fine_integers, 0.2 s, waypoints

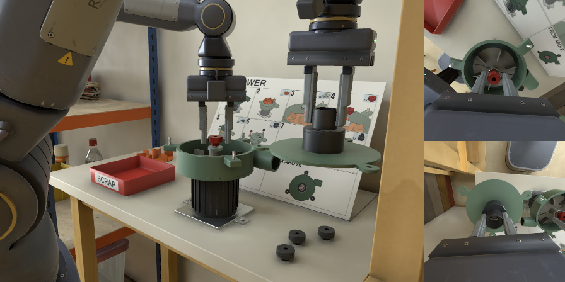R 469 -339 227, 0 0 -100, -20 98 0, 35. L 473 -112 159, 0 0 -100, 70 -72 0, 36. Base. Camera -8 -564 304, 70 68 -23, 69 -72 0
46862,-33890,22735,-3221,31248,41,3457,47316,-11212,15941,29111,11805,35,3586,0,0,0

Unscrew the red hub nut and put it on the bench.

46835,-33906,22866,-3225,31238,25,2481,47285,-11169,15959,31027,4955,20,0,0,-3,0
